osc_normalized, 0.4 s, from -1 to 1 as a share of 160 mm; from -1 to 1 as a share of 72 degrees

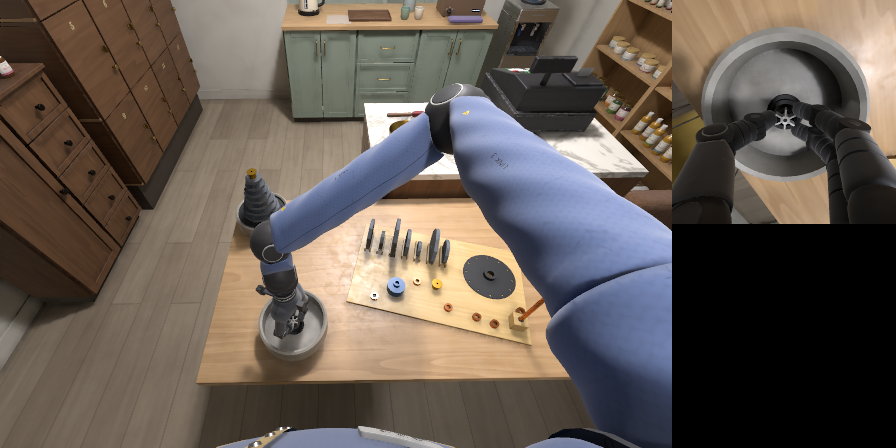R 493 126 859, 1 0 -100, 91 -41 1, 20, tips 0 -21 176, 15 21 178, -15 21 178. Base. Head 0 50. Camera 135 -2 1729, 64 0 -77, 0 -100 0

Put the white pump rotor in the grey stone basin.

[0.039, -0.083, 0.303, 0.001, -0.001, -0.048, 0.27, 0.000, -0.134, 0.001, 0.000, 0.132, 0.001, 0.000, 0.126, 0.001, 0.000, 0.000, 0.000, 0.000, 0.000]
